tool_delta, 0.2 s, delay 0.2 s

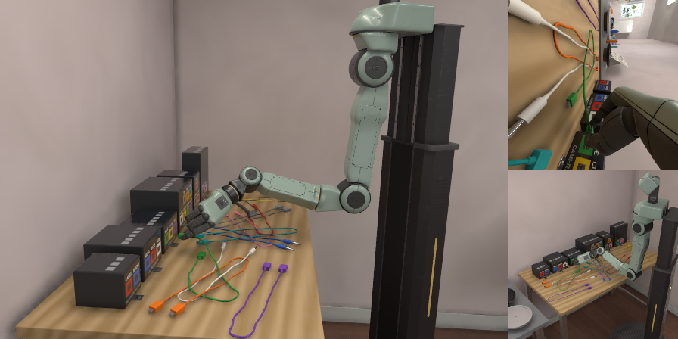R -197 464 1256, -80 60 5, -11 -7 -99, 4, tips 18 42 149, 21 74 151, 8 54 76, -13 51 68. Base. Camera 525, 0 20 98, 100 -1 0

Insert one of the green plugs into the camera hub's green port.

R494500521498500498496t502512496i502488496m500500501r500501499 B500500500
